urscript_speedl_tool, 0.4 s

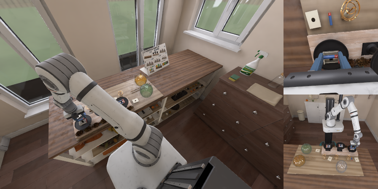R -468 677 343, 0 100 0, 85 0 53, 43. Base. Head -40 49. Camera 791, 0 76 66, 100 0 0

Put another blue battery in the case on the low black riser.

speedl(in_tool([0.000, 0.000, 0.015, -0.01, 0.01, 0.01]), a=5)
rq_move(180)
set_base([0.000, 0.000, 0.000])
set_head([0.00, 0.00])
